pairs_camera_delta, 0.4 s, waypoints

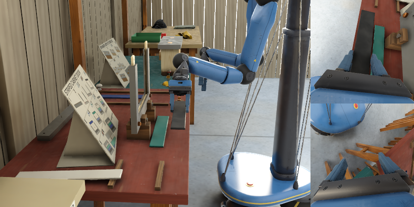R 287 -105 2164, -12 95 -27, -28 -30 -91, 94. L 101 22 1476, -6 93 -37, -99 -2 10, 52. Base. Camera 555, -1 -95 -30

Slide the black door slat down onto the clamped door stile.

R: position x=+0 y=+0 z=+0 | L: position x=+0 y=+0 z=+0 rotation rx=-0.1 ry=+0.0 rz=-0.1 grip=-10 | base forward=-1 left=+6 turn_left=+0.4
